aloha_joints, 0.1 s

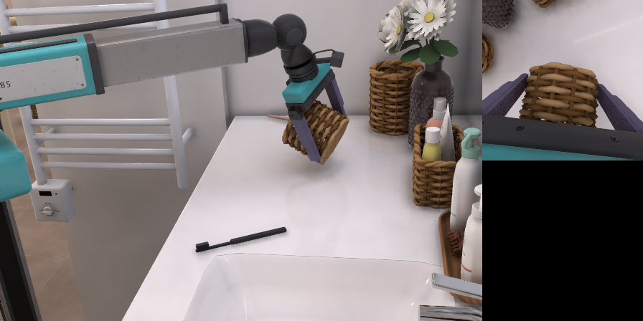R joints -73 91 259 4 -71 54, 284 838 85, 3 35 -94, 32 -89 -32, 125. Torso joints 700. Camera 1232 9 613, -77 48 -42, 56 83 -8
[-1.277, 1.582, 0.259, 0.072, -1.234, 0.944, 0.97, 0.700]

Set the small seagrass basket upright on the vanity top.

[-1.249, 1.582, 0.262, 0.173, -1.262, 1.022, 0.88, 0.700]
